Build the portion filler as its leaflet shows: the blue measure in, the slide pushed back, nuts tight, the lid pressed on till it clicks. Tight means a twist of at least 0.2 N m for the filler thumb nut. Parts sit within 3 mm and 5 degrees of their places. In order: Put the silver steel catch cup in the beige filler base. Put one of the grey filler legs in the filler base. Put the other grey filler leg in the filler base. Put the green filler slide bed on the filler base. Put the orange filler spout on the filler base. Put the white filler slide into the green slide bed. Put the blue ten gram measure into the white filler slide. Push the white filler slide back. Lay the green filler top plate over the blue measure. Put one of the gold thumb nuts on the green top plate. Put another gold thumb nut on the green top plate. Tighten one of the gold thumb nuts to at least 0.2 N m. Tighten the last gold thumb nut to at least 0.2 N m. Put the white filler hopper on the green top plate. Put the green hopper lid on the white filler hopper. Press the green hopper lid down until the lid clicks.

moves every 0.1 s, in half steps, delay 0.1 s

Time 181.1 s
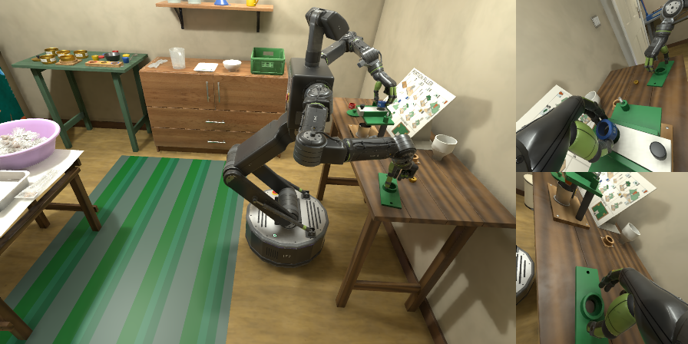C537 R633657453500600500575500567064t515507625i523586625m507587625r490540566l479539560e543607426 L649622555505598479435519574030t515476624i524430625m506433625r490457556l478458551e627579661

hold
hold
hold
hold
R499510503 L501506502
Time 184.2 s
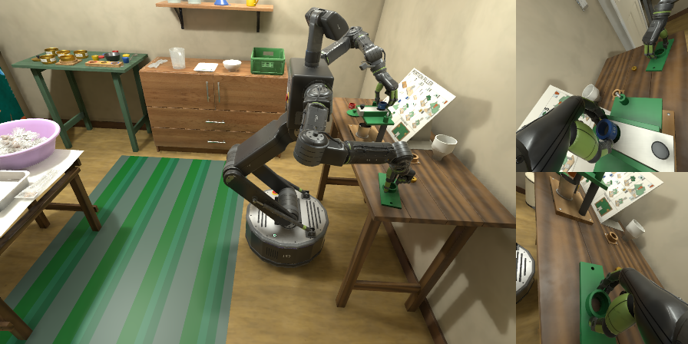C537 R633664453500600500574500567045t515515625i524575625m506575625r490540562l479539555e544607426 L650623554507600499435505576030t515476624i524429625m506432625r490457556l478458551e631571651

Rm500493498r500500497l500500498
hold
Rr500501497l500501498
hold
L499500504494502502500
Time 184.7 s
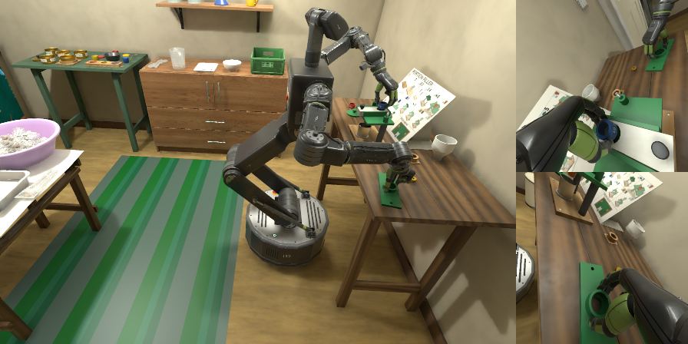C537 R633664453500600500574500567045t515515625i524575626m506575625r491541558l479540553e544607426 L650623554507600499435505576030t515476624i524429625m506432625r490457556l478458551e631571651

Rr499501499l500501499 L500500506488502502500t502486497m500507497
L501500508482500504500
L501500508477500506500
Rr500501499l500501499 L498502507479502505500
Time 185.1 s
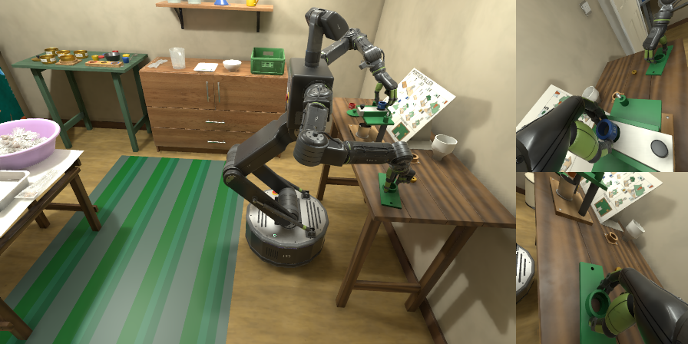C537 R633664453500600500574500567045t515515625i524575626m506575625r490542557l478541552e544607426 L650624555504599489435511575030t516476624i524430625m506433625r490457556l478458551e629577657

L500502506486502503500
L501502504492500501500
L500504500
L500508500
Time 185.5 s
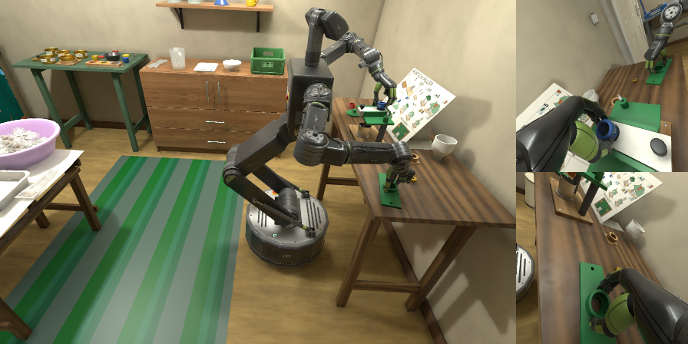C537 R633664454500600500574500567045t515515625i524575626m506575625r490543556l478542551e544607426 L649624555502598479436518574030t516476624i524430625m506433625r490457556l478458551e628580661

L503512501
L503508503503500501500
L501504504506500500500
L500508500516500499500
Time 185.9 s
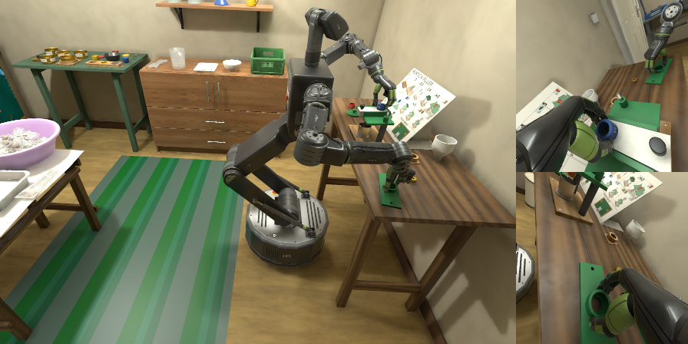C537 R633664454500600500574500567045t515515625i524575626m506575625r490543556l478542551e544607426 L650626555502598480435516575030t516476624i524430625m506433625r490457556l478458551e628580660

L501512496525498500500e518462458
Re498504501 L502510493527498499500
L504508494521500499500t500486497i498510497m500506498
L503506497513500500500
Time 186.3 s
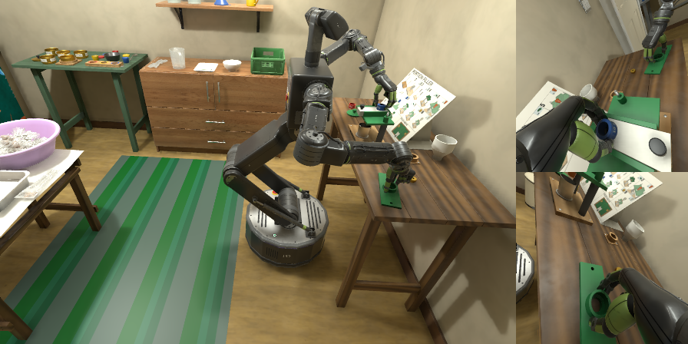C537 R633664453500600500574500567045t515515624i524575626m506575625r490543556l478542551e544608426 L650626555504600497435505576030t516476624i524429625m506433625r490457556l478458551e631573651

hold
hold
hold
hold
L503492503
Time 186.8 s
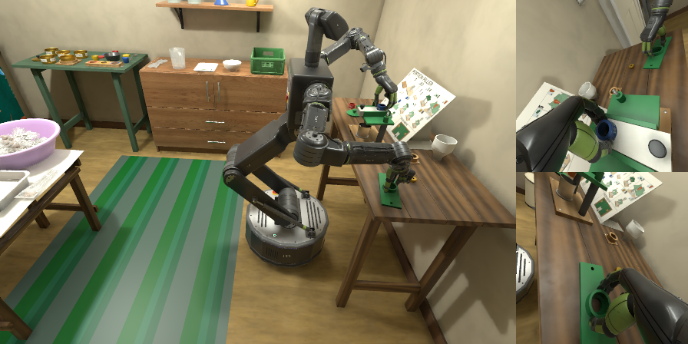C537 R633664453500600500574500567045t515515624i524575626m506575625r490543556l478542551e544608426 L650626554504600500435502576030t516477624i524430625m506433624r490457556l478458551e632572650

L503480503
L501482502
hold
hold
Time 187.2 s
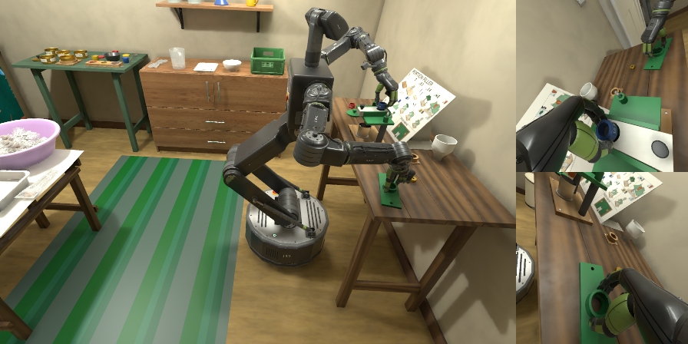C537 R633664454500600500574500567045t515515624i524575626m506575625r490543556l478542551e544608426 L650624555504600500435502576030t515477624i523430625m506433624r490457556l478458551e631571650

L503498501
Li499508499
hold
hold
L501500502494500500500
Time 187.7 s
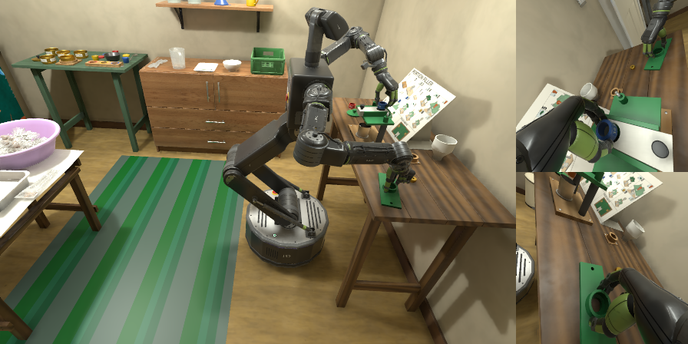C537 R633664454500600500574500567045t515515624i524575626m506575625r490543556l478542551e544608426 L650624555504600500435502576030t515476624i524430625m506433625r490457556l478458551e631571650

L499500504489500499500
L498500507483500499500
L498500507476502498500
L500500506478502499500
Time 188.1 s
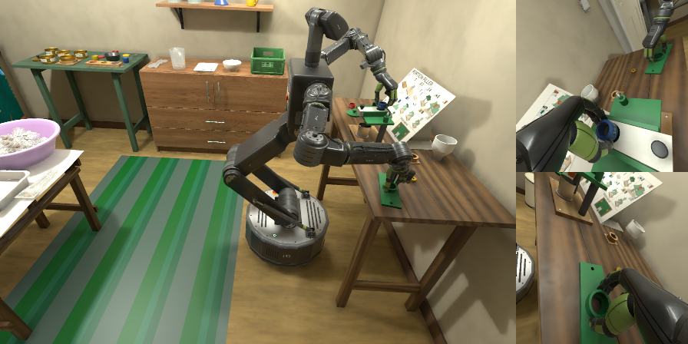C537 R633664453500600500574500567045t515515624i524575626m506575625r490543556l478542551e544608426 L650624555504599490435510575030t515476624i524430625m506433625r490457556l478458551e629576657

L499500504485500501500
L501500502
L501502502497500499500
L503506501
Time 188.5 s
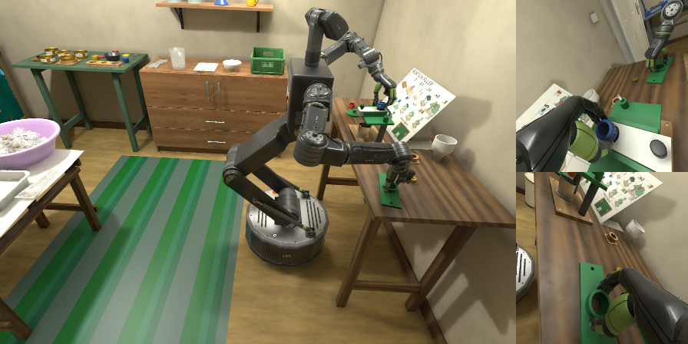C537 R633664454500600500574500567045t515515624i524575626m506575625r490543556l478542551e544608426 L650624555504598481436517575030t515476624i524430625m506433625r490457556l478458551e628579660

L503510501
Rt500518497i499491498 L501508502503500501500
L501504502506500500500
L502506499516498499500
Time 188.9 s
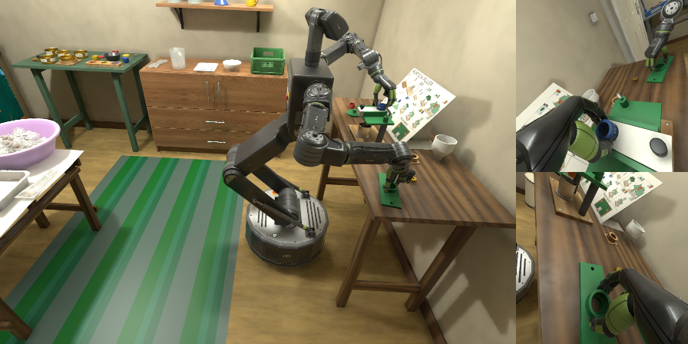C537 R633664454500600500574500567045t515515624i524575625m506575625r490543556l478542551e544608426 L650626555504598482436516575030t515476624i524430625m506433625r490457556l478458551e629579659

L501510496525498500500e517462456
L502510493525500500500
R500506500500500500500 L504508494521500499500
L504508499513498500500
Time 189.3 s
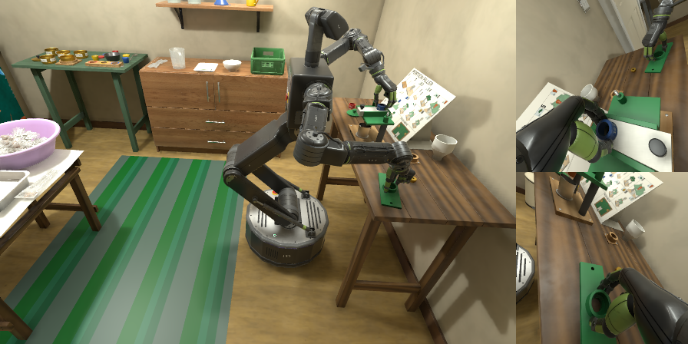C537 R633664454500600500574500567045t515515624i524575625m506575625r490543556l478542551e544607426 L650626555506600498435505576030t515476624i524430625m506433625r490457556l478458551e632572650

hold
L503506501
hold
hold
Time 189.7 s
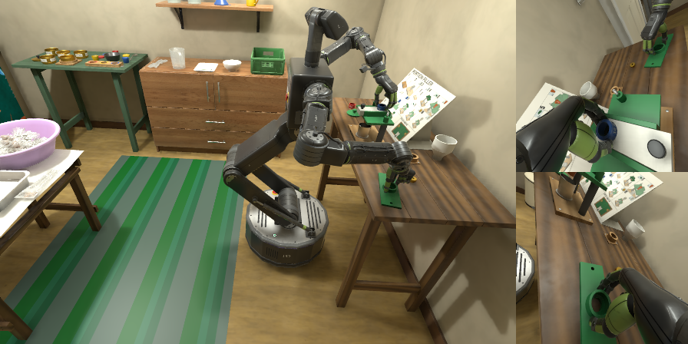C537 R633664454500600500574500567045t515515624i524575625m506575625r490543556l478542551e544607426 L650626554506600502435502576030t515476624i524430625m506433625r490457556l478458551e632571649

R500502500 Lt500492499i499504499m500503499
R500494500 Lt500499500i500500501m500501500
R500476500 L501504502t500502500i500498500m500498500
R501454502 Lt500504500i500495500m500496500
R499426504e496510501 Lt500507500i500493500m500491500r500501502l500501501
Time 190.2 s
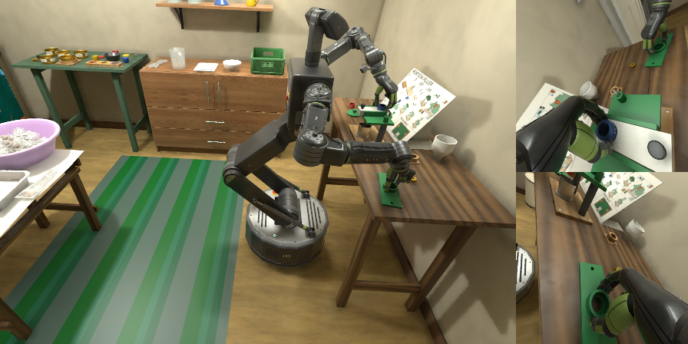C537 R633661453500600500574500567045t514515624i524575625m506575625r490543556l478542551e543607426 L650626554506600502435502576033t515478624i524429625m507431625r490457556l478458551e632571649

R499404504 L499502504t500507500i500492500r500503503l501503503
R501394504 L499484504t500508500i500492500r500502506l501502505
R502394506 L499464511t499508500i501492500m500497500r500501504
R503396514 L494446540500496500500t500501500i501497500m500499500l500500502
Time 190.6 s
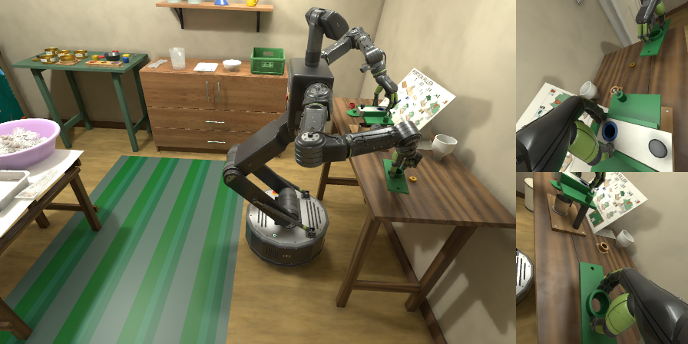C537 R633641454500600500574500567045t514515624i524575625m506575625r490543556l478542551e546608425 L650624555506600502434502576048t515485624i523422625m507423625r490460561l479461555e631570650

R505398526500498500500 L489440575500490500500t500494500i500504500m500504500r500500505l500500504
R504404543500496500500 L483448601500486500500e431500578
R507412559500496500500 L481460612500484500500i500505500e422512583
R510430575501496502500 L482472616500482500500i500501500e418528582
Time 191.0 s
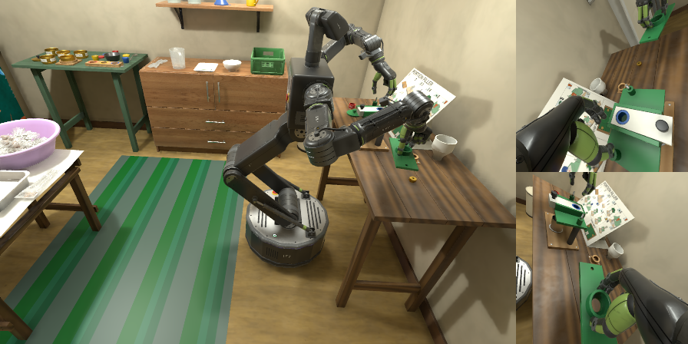C537 R634619460500600500573500568045t514515624i524575625m506575625r490543556l478542551e556604424 L648613571506600502429503570041t515481624i524424625m507426625r490460566l479461559e617571667

R514446586500494500500 L483478618501482502500t500493500i500503500m500503500r500500498l500500499e416538577
R515464594500492500500 L483482618503482501500t500499500i500501500m500501500r499500500l501500500
R514476599500492500500t502517497 L485482617503482501500t500493499i500505499m500504499r500500499l500500499
R514490603500494500500 L494482620501482502500t500503500i500501500m500498500r500500501l500500501
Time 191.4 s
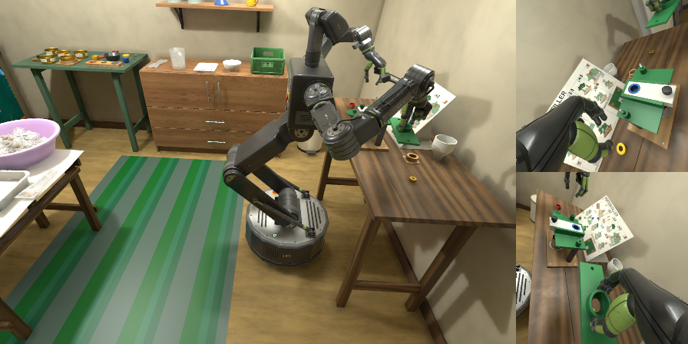C537 R637609479500600500570500572045t514515624i524575625m506575625r490543556l478542551e571597424 L645608597505600503420503559035t515477624i524427625m507428625r490460565l479461559e599581683

R514498603502494499500 L506482618501480502500i500499500
R515500602502492499500e570464521 L526480614501478502500t500504501
R517500602502492499500e575458530 L546478605503478501500
R515500602500494500500e579460535 L567478593501478502500
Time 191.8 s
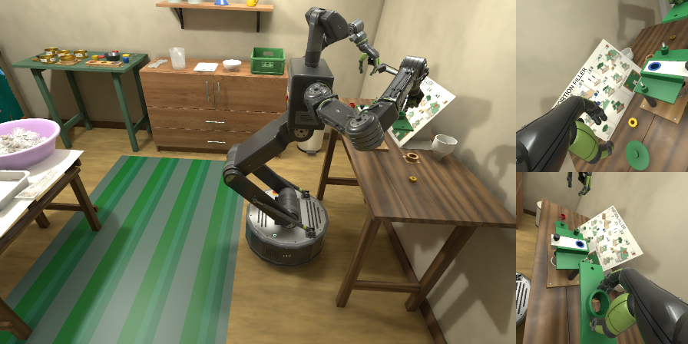C537 R641609501500600500566500575045t514515624i524575625m506575625r490543556l478542551e587589428 L649604622504600503411502546038t515480624i524427625m507427625r490460566l478461560e588591688

R515502601502494499500e579466541 L586480579501478502500
R515502601502492499500e577464548 L599482562501478502500
R517502600502492499500e578466556 L608482546500480500500
R517504600501494497500e574466564 L613482534500482500500
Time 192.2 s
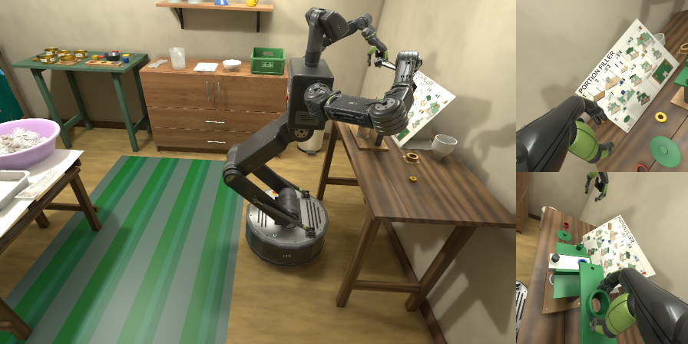C537 R646609527500600500561500579045t514515624i524575625m506575625r490543556l478542551e605581439 L671599638501600503405500530038t515480625i524427625m507427625r490460566l478461560e594587686

R514506599502494499500 L615484527500482500500e564458464
R512508599502492499500 L616492524500482500500
R512512591502494499500 L614504525499482498500
R508518569501496497500 L609528522499482498500
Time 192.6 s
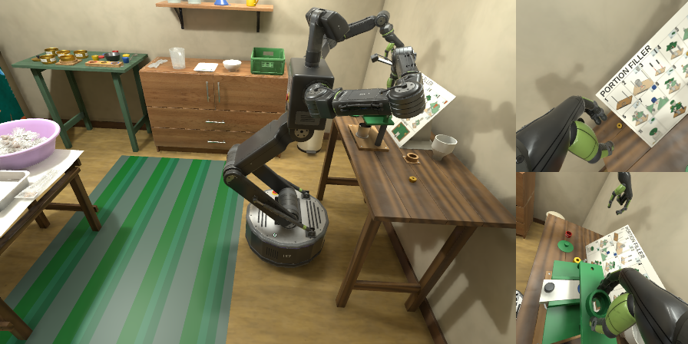C537 R649611546500600500557500582045t514515624i524575625m506575625r490543556l478542551e620576454 L693598644500600502402499519038t515480625i524426625m507427625r490460566l478461560e609580677

R503520541501496497500 L597550520500484500500
R499512517 L578574514502488499500
L558596508501490497500e530528488
L535610505e513532500
